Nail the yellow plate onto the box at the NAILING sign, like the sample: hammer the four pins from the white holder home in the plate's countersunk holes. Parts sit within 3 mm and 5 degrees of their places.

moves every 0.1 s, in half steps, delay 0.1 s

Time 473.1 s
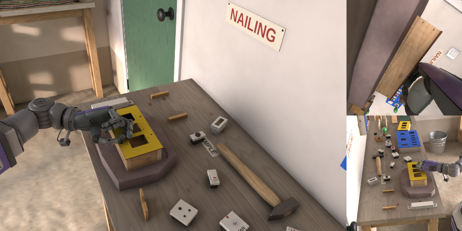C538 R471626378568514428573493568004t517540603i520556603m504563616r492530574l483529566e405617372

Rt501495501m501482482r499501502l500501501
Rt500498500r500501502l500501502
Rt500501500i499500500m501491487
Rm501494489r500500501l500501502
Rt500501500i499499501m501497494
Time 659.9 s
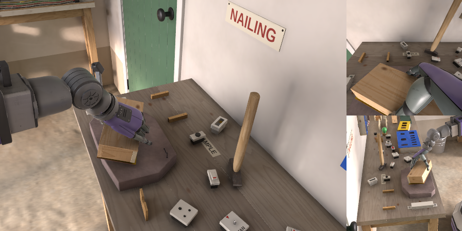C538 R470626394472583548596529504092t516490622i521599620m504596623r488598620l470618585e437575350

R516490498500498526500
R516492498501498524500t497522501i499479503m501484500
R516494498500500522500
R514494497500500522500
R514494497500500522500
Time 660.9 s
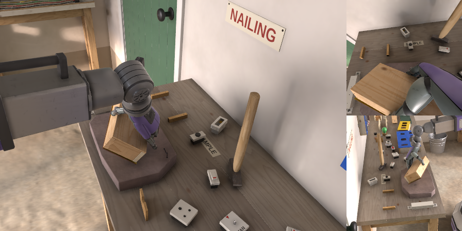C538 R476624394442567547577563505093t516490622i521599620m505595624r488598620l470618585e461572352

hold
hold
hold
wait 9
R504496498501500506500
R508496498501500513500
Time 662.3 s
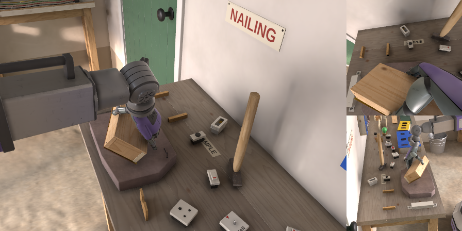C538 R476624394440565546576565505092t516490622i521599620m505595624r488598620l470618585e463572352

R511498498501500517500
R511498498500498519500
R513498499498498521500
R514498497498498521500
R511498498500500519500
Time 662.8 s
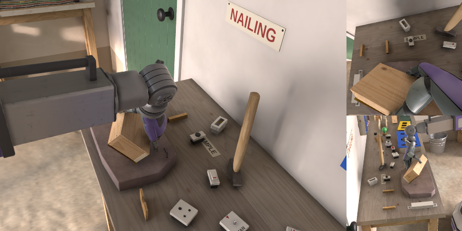C538 R479624394431556546565576505093t516490622i521599620m505595624r488598620l470618585e472573353

R509496497502500516500
hold
hold
hold
hold
hold
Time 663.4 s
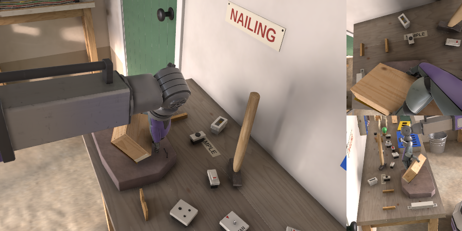C538 R480623394426549546558581506093t516490622i521599620m505595624r488598620l470618585e478575354

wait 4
R496494499500500493500
R491490499499498483500
R484486499499496473500
R481482500499496466500
R480480501499496461500
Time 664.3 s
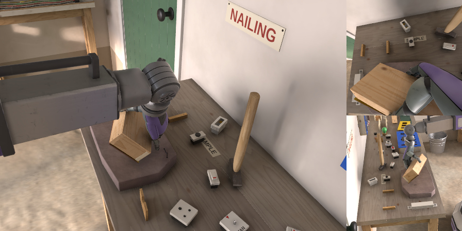C538 R479622394432559544568573506093t516490622i521599620m505595624r488598620l470618585e473572354

R481480500499496461500
R486484500496494462500
R492488502496492462500
R498490503496488462500
R505492503495486463500
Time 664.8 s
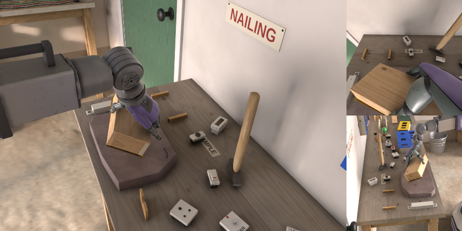C538 R477620395454579539588547509093t516489622i521599621m505595624r488598621l470618585e456567354

R508494503494486465500
R509494504494486465500
R508494503494486465500
R508494503493484464500
R506492502488484468500
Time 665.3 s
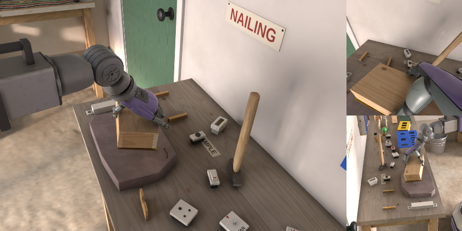C538 R479619396476592530596519519093t515489622i521598621m505595624r488598621l470618585e447567356

R503486502480486472500
R498480503474488478500
R494476501468490484500
R492474502463490487500
R492474502463492487500
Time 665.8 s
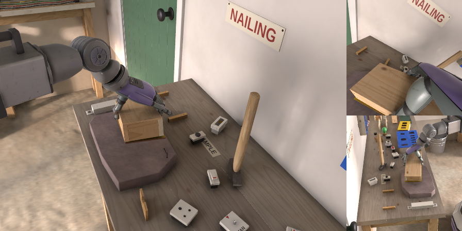C538 R480616396493599508596504528093t516489622i521598621m505595624r488597621l470618585e440565362

R492476502463492487500
R490476501464492489500
R492476502463492490500
R493478500464492489500
R493484500463492487500
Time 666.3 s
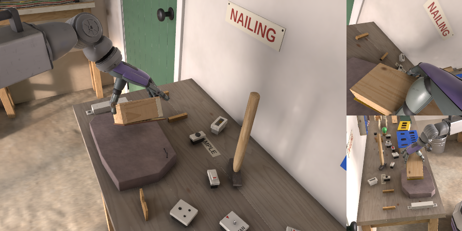C538 R479611396504597476594505533093t516489622i521598621m505595624r488597621l470618585e436560375

R492492497464494486500
R493496500462494485500
R493498500462496485500
R493498500464496486500
R493498500465496484500
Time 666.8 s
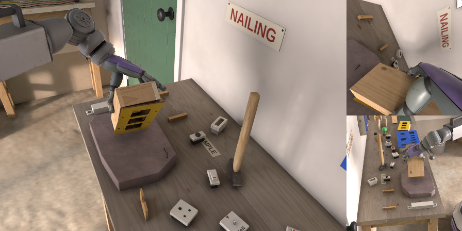C538 R477609395517583447593504536093t516489622i521598621m505595624r488597621l470618585e431563387

R494500498465494484500
R494502498463494483500
R494504498465496484500
R494510498465498484500
R496516499465500484500
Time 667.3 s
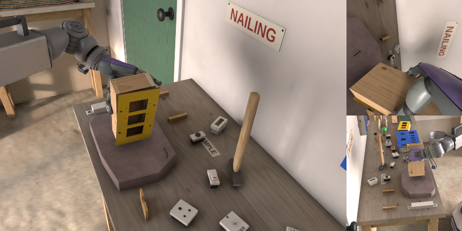C538 R477609395530560426592503539093t516489622i521598621m505595624r488597621l470618585e425572396

R497520501465500484500
R500518500470500487500
R498512499478500490500
R498506499487500494500
hold
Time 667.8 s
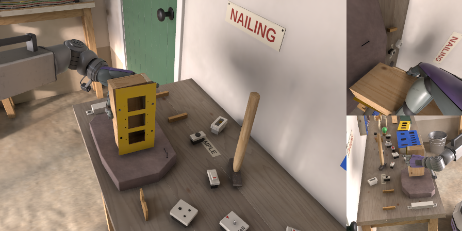C538 R476613395535536414592502538093t516489622i521598621m505595624r488597621l470618585e422585403

hold
hold
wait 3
R499498497
R499502497
R499504497
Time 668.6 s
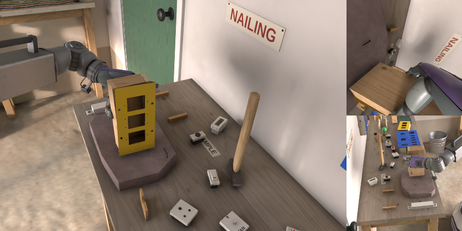C538 R476613395535535413592502538093t516489622i521598621m505595624r488597621l470618585e422587404

R499504497
R499502497
R499504497
R499504497
R498504499
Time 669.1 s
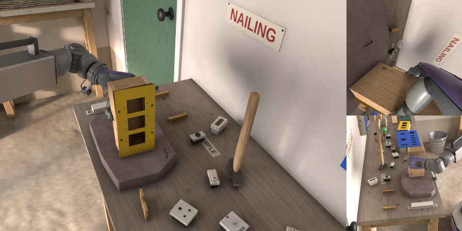C538 R476615395535535413592502538093t516489622i521598621m505595624r488597621l470618585e422588404

R498502499
R499504497
R499504497
R499496497
hold
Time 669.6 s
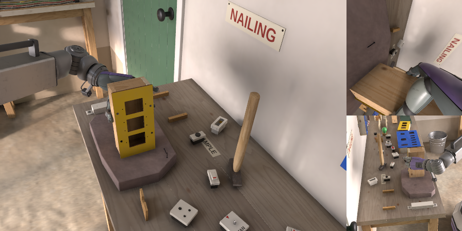C538 R476616395535535413592502538093t515489621i521598621m505595624r488597621l470618585e422589404

hold
hold
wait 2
R499500497
R499500497498498499500
hold
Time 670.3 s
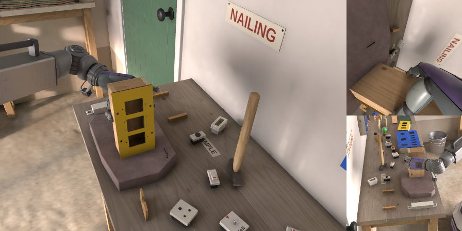C538 R476616395535535413592502538093t516489621i521598621m505595624r488597621l470618585e422589404

hold
R501500498
hold
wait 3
R501498498
hold
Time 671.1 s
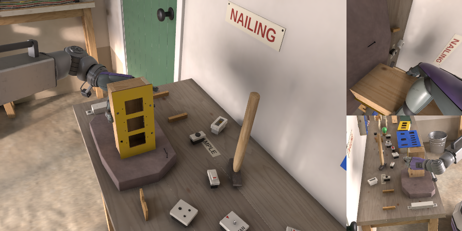C538 R476616395536534413592502539093t516489621i521598621m505595624r488597621l470618585e422589404

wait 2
Rt499514502i500488503m500491500r500498500
Rt500502500i500498500m500499500r500499500
Rt500499500i500500499m500501500r500501500
Ri500501499l500501499
Rt499500499i500503498m500501500r500502500l499502498
Rt500500499i500500499m500501500r500502500
Rt498497497i500502497m500504500l499503496
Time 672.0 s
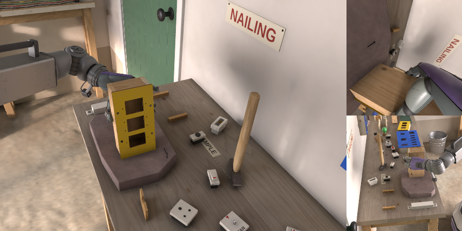C538 R476616395536534413592502539093t516486620i521603619m504596624r488599620l470619583e422589404

Rt501493495i500510494m500512497r500512496l499503495
Rt498490495i500513493m500513495r500515493l499504495
Rt499489496i500515492m500514493r500516491l499503496
Rt499490494i500513491m500513492r500514491
Rt501493495m500514491r500507495
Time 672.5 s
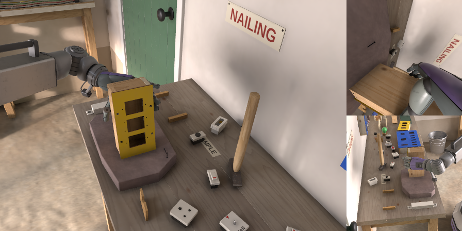C538 R476616395536534413592502539093t514474615i521617611m504612618r488616613l468624577e422589404

Rt501498496r500507495
Ri500501499
Rt500501499
hold
hold
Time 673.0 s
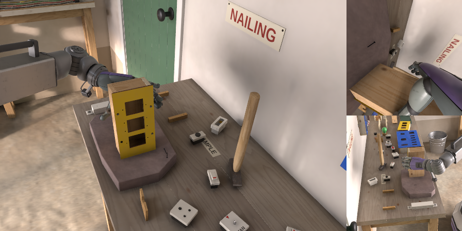C538 R476616395536534413592502539093t515470610i522623606m504624610r488625607l468624576e422589404

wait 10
Rl501499501
Rl501498502
Rl501498503
Rt500501500l501498503
Rl501498503
Rl501498503
Rt500499500
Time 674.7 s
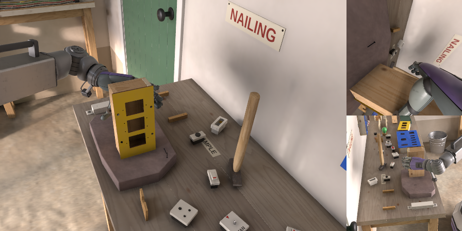C538 R476616395536534413592502539093t515472610i522623606m504624610r488625607l469621581e422589404

Rl501498502
R496494507
R491490518l500499501
R482478538503500499500
R475466556504500501500
R474450555511500505500l500500501
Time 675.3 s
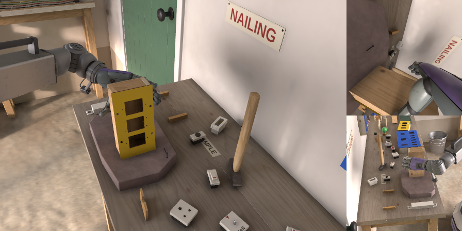C538 R475614398536535413592502539093t515470610i522623606m504624610r488625607l470619583e421588407

R479438539522498510500
R488430518533498512500
R492432504536498514500
R496436495536498514500
R498438492538496515500
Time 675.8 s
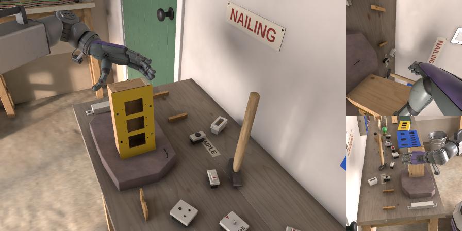C538 R470601408534554423591501540093t515470610i522623606m504624610r488625607l470618584e418569410

R503442488538498515500
R505448484536498514500
R509452479536498514500
R511458472538498515500
R515462467537500517500
